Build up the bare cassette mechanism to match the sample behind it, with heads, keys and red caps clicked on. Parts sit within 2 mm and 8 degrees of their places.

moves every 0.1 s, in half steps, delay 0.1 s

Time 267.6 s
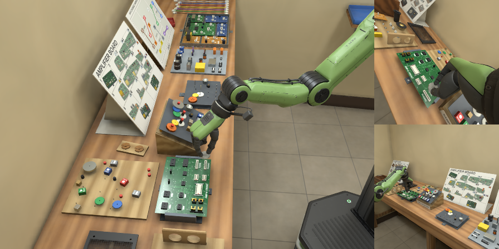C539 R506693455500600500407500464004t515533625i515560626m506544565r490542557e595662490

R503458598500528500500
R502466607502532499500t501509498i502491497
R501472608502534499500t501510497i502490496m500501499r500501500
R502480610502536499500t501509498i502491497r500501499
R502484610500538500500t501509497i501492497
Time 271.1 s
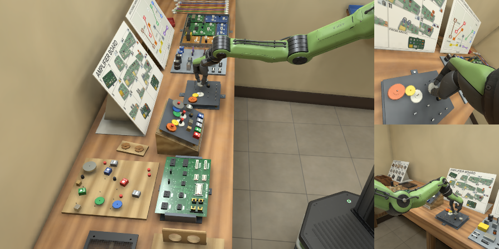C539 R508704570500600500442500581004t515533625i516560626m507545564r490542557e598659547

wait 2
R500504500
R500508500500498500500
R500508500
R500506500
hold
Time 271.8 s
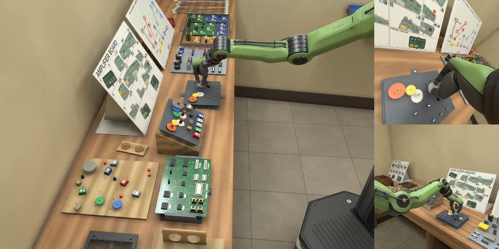C539 R508705571500600500441500581004t515533625i516560626m507545564r490542557e598659547

hold
hold
R500508500500498500500
R500518500
R502522499500496500500
R502518499
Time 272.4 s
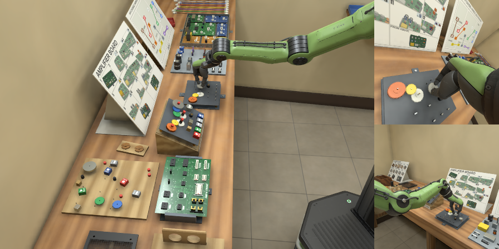C539 R508708571500600500440500580004t515533625i516560626m507545564r490542557e598659547

R500512500500498500500
R500508500m500499501
Rt501505498i501496498m500499503r500499502
Rt500500499i500501499r500499505
Rt500496500i499505500m500500507r500499506
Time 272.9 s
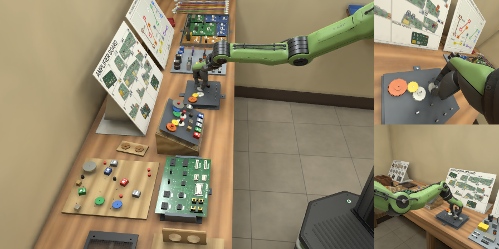C539 R508710571500600500439500579004t515533624i516560626m507544566r490541559e598660546

Ri499505500r500499506
Rm500500505r500499504
Ri500501500
Rm499500502r500500501
hold
hold
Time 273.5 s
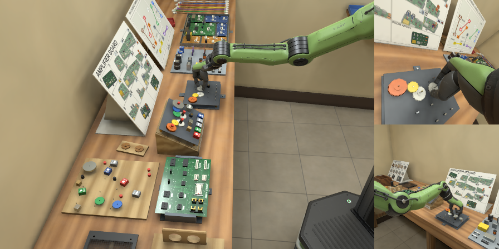C539 R508710571500600500439500579010t515529625i515565626m506544573r490540566e598660546

R500496500m500500501
R500492500
R500486500500502500500
R500480497t500502500i500498500
R498470491500502500500t501506499i501494499m500500499r500500499
R497458484t500501500i500499500m501500500r500500501
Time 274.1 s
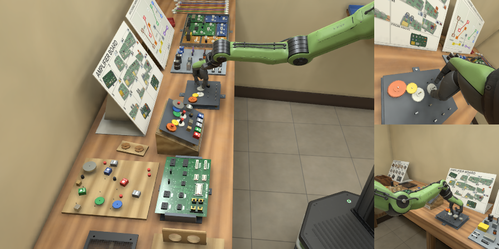C539 R508708570500600500440500580010t515529625i515565626m506543574r490540566e598659547

R494442474500498500500t500501500i500499500m500500501r500500501
R489430462500494500500t500498500m500500501
R487424446500488500500t500499500
R485424435500482500500r500500499
R480430423500474500500
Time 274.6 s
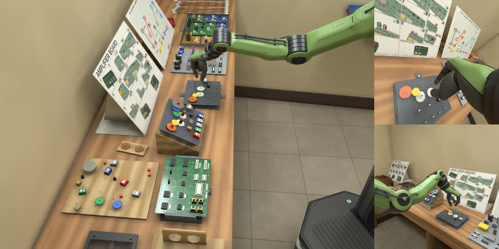C539 R506691561500600500435500576007t515531624i516562626m506543575r490540567e595657545

R480440416500470500500
R478454407500466500500
R477464405500464500500
R475474404499464498500
R476482401499464498500
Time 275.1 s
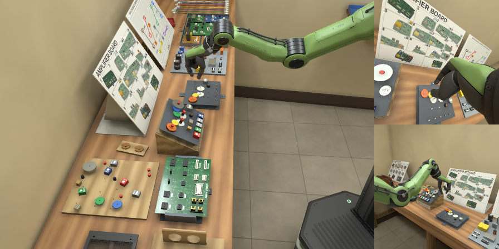C539 R501679541500600500418500558007t515531624i516562626m506543575r490540566e591657536

R476492401500464500500
R474496399500464500500
R477502403500466500500
R478504407498468501500
R482504422498474501500
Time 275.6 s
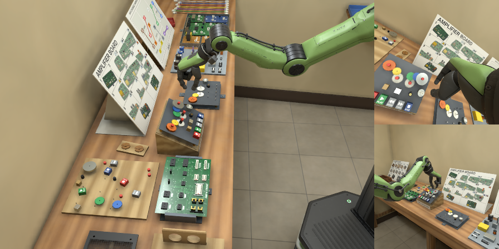C539 R495676514500600500404500527007t515531624i516562626m506543575r490540566e585655519

R486502439500480500500
R492502465
R497502487500496500500
hold
hold
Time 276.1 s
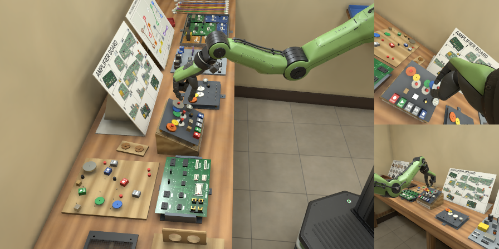C539 R492677504500600500401500515007t515531624i516562626m506543575r490540566e584654514

hold
B506500503
B517500508
B530500514
B541501520
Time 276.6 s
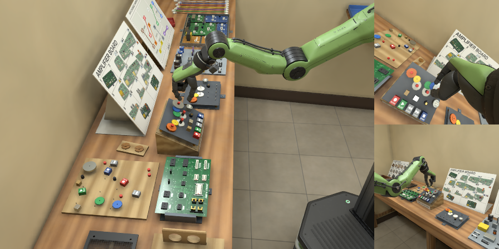C539 R489676501500600500401500514007t515531624i516562626m506543575r490540566e578654511

R493506495 B551501525
R498502497500500500500 B559502529
R499500498 B565502530
B568502532
B569502531
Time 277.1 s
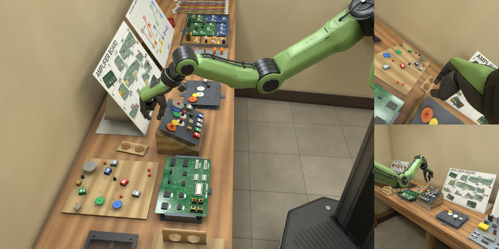C539 R463677475500600500400500505007t515531624i516562626m506543575r490540566e554654494

B567502532
B564502530
B557502526
B549501522
B539501517
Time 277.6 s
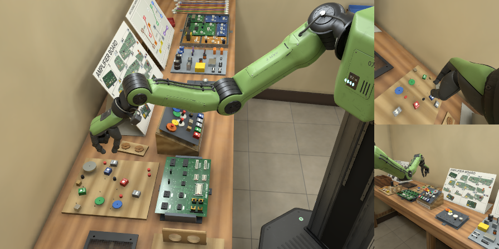C539 R431677435500600500400500493007t515531624i516562626m506543575r490540566e517654464

R504496504 B528501513
R504496503 B515500508
hold
hold
hold
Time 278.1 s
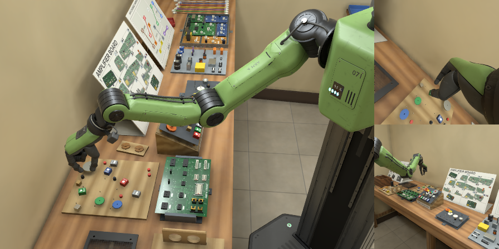C539 R423677424500600500400500490007t515531624i516562626m506543575r490540566e510654458

hold
hold
hold
hold
hold
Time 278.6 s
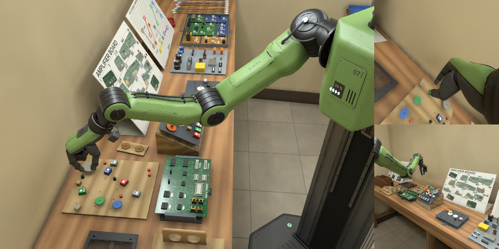C539 R423677425500600500400500490007t515531624i516562626m506543575r490540566e510654458

R503508507500502500500
R506524513500504500500
R509550514
R506574508
R504592505
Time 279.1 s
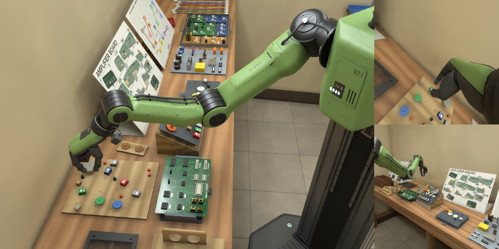C539 R424682426500600500400500492007t515531624i516562626m506543575r490540566e512657459

R501596502500498500500
R501588502
R501572502500498500500
R501552502500498500500
R503536501
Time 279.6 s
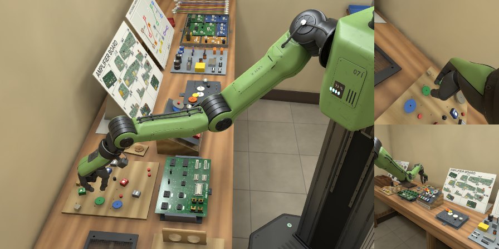C539 R425705427500600500400500490007t515531624i516562626m506543575r490540566e516662460

R503518501
R500506500
hold
hold
R499506494500498500500
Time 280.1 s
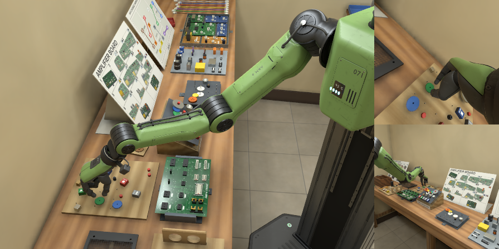C539 R425709427500600500401500490007t515531624i516562626m506543575r490540566e516662460

R499512489500496500500
R499516489500496500500
R499514494
R499510498
hold
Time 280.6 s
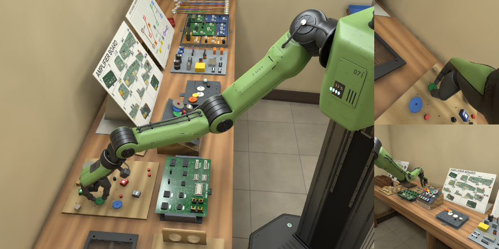C539 R425712426501600500401500488007t515531624i516562626m506543575r490540566e516662459

R500502500
hold
Rt500505500i500495500
hold
Ri501494500
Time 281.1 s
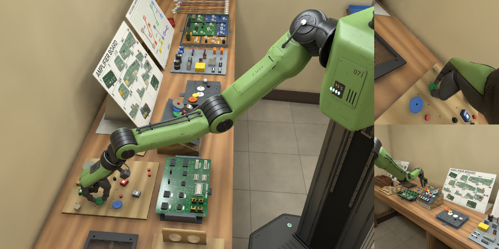C539 R425712426500600500401500488006t515531624i516562626m506543575r490540566e516662459

Rt500504500i501494500
Rt500503499i501496499m500500499
Rt501508497i502491496m500500497r500500498
Rt501513495i502486494r500500497
Rt501515495i502485494m500500497
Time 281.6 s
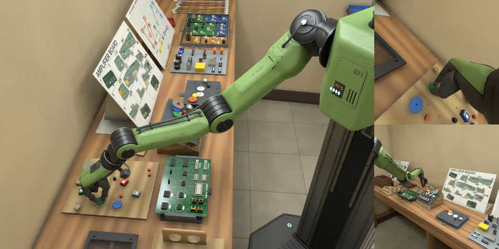C539 R425712426500600500401500488002t515534625i516558626m506544574r490540565e516662459

Rm500500497r500500497
Rm500500497r500500497
Rm500500497
Rm500500497r500500497
hold
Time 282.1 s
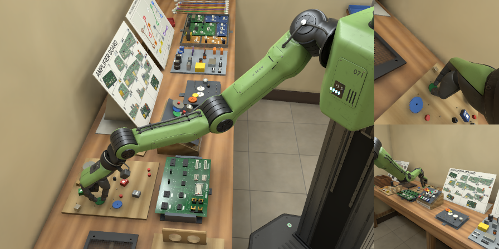C539 R425712426500600500401500488002t515534624i516558626m506544569r490540560e516662459

R500500500m500500497r500501497
R500498500
R500492500m500500497
R500484500m500500497r500501499
R500472500
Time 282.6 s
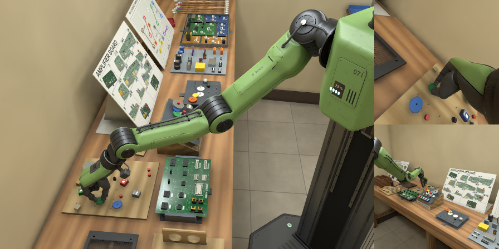C539 R425711426500600500401500488002t515534624i516558626m507544564r490541557e516662459

R502460499500502500500
R504444500m500501499r500501499
R507426501500504500500
R511410504500504500500
R516396506500506500500
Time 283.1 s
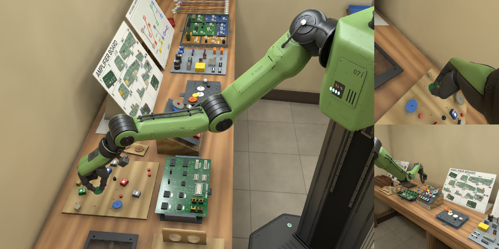C539 R426698426500600500401500490002t515534624i516558626m507545562r490543556e516662460

R527398510500506500500
R538410511500506500500
R548438513
R553472515500504500500
R544498514499504498500
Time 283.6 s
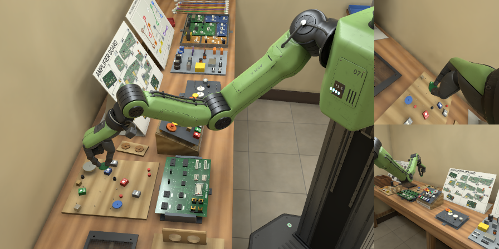C539 R435676429499600500400499494002t515534624i516558626m507545562r490543556e516662462

hold
hold
R499502498
hold
B497500500
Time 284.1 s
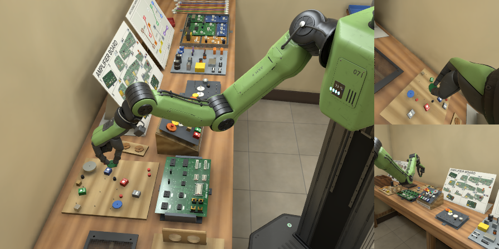C539 R439677430500600500400500496002t515534624i516558626m507545562r490543556e518665465

R500500500500500500500 B489500500
B478500499
R505496502 B465500499
B454500498
B445500498
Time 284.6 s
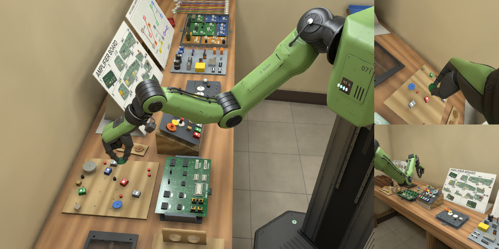C539 R447677435500600500400500496002t515534624i516558626m507545562r490543556e525665469

B438500498
B434500499
B431500499
B431500499
B433500499
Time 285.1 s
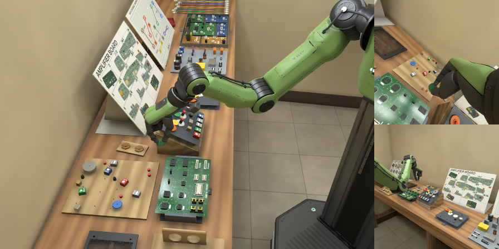C539 R479677455500600500400500496002t515534624i516558626m507545562r490543556e558665490

B437500500
B444500500
B452500500
B463500500
B474500500
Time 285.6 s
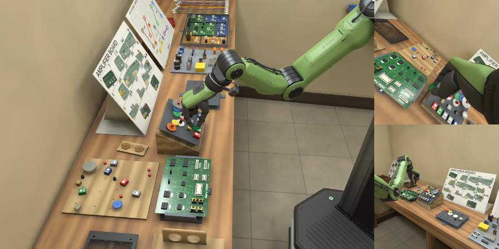C539 R501677469500600500400500496002t515534624i516558626m507545562r490543556e578665502

B486500500
B495500495
B497500481
R498502501 B494500462
B489501446
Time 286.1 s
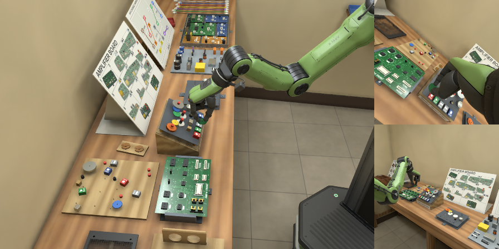C539 R505677481500600500400500502002t515534624i516558626m507545562r490543556e586665512

R504496507 B487501436
B487501434
B489501441
B491501454
B494500471
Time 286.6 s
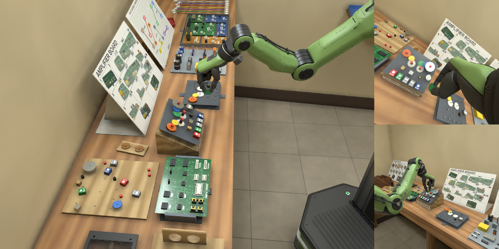C539 R513677519500600500402500521002t515534624i516558626m507545562r490543556e597665531

hold
R499500496
hold
hold
hold
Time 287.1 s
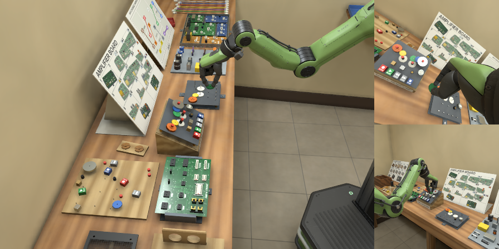C539 R514677524500600500403500524002t515534624i516558626m507545562r490543556e600665535

R503498503
hold
hold
R495498518500506500500
R491498541500514500500
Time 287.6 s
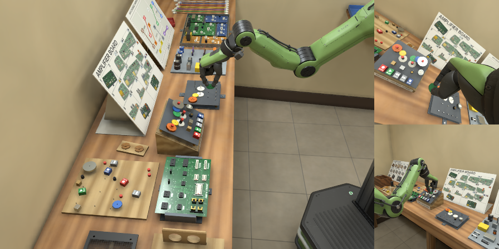C539 R515677525500600500403500525002t515534624i516558626m507545562r490543556e600665536

R484496563500522500500
R480498580500526500500
R475502592500530500500
R474510600500530500500
R474522603500528500500
